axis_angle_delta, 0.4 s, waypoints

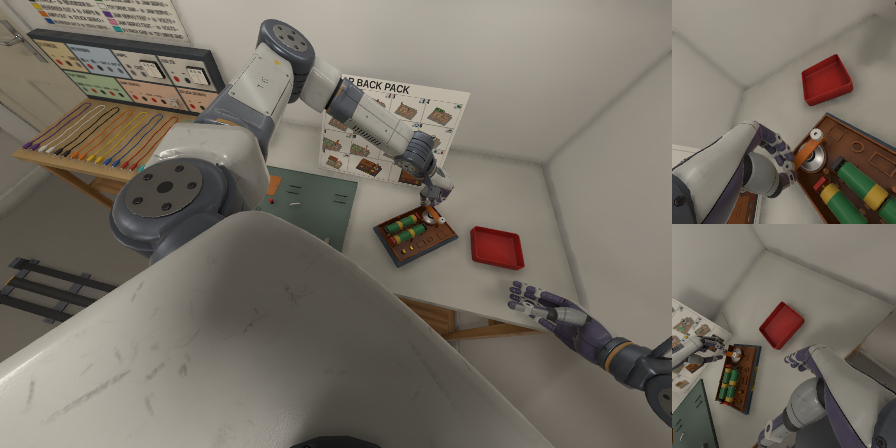R 444 -135 146, -18 89 -41, 79 -11 -60, 96, tips 15 -12 123, 21 106 124, 4 106 125, -13 107 122, -28 104 102. L 572 149 69, 0 0 -100, -84 55 0, 11, tips 16 -32 125, 24 -58 125, 6 -60 126, -10 -43 56, -22 -41 51. Base. Head 47 60. Camera 95 49 630, 33 36 -87, 74 -68 0

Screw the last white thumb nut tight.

right position: 0.0 0.0 0.0; thumb: 0.0 0.0 0.0; index: 0.0 0.0 0.0; ring: 0.0 0.0 0.0; little: 0.0 0.0 0.0
left position: 0.0 0.0 0.1; rotation: -0.01 0.00 1.00 20.5; gripper: 2.6; thumb: 0.0 0.6 0.0; index: 0.0 -1.0 0.0; middle: 0.0 -0.7 0.0; ring: 0.0 0.2 0.6; little: 0.0 0.2 0.5
base: 0.0 0.0 0.0
